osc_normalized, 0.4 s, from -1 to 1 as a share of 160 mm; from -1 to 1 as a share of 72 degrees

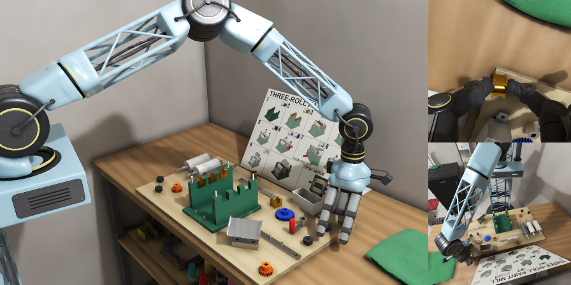R 820 -233 40, 0 0 -100, -88 -47 0, 14, tips 0 -20 175, 30 116 165, 0 17 177, -30 117 163. Base. Camera 84 -971 720, 39 83 -41, 89 -45 -6

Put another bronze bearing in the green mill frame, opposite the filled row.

[-0.042, 0.042, 0.204, 0.000, 0.000, 0.034, 1.00, 0.000, 0.000, 0.000, 0.000, -0.061, 0.039, 0.000, 0.000, 0.000, 0.000, -0.058, 0.040, 0.000, 0.000, 0.000]
